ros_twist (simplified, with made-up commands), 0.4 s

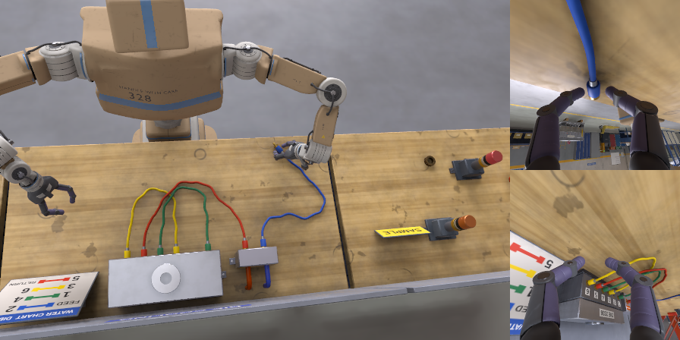R 400 -332 141, 27 31 -91, -75 66 0, 31, tips 0 -24 146, 0 23 146. L 189 455 23, -40 -30 -86, 59 -81 0, 31, tips 0 24 146, 0 -24 146. Base. Camera 714 92 1426, -30 17 -94, 10 98 14

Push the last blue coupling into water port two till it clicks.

right_twist: {linear: {x: 0.000, y: 0.000, z: 0.000}, angular: {x: 0.00, y: 0.00, z: 0.00}}
right_gripper: {position: 0.031}
right_thumb: {thumb_x: 0.000, thumb_y: 0.000, thumb_z: 0.000}
right_index: {index_x: 0.000, index_y: 0.000, index_z: 0.000}
left_twist: {linear: {x: -0.002, y: -0.002, z: -0.013}, angular: {x: 0.00, y: 0.00, z: 0.00}}
left_gripper: {position: 0.024}
left_thumb: {thumb_x: 0.000, thumb_y: -0.001, thumb_z: 0.001}
left_index: {index_x: 0.000, index_y: 0.004, index_z: 0.000}
cmd_vel: {linear: {x: 0.000, y: 0.000}, angular: {z: 0.000}}
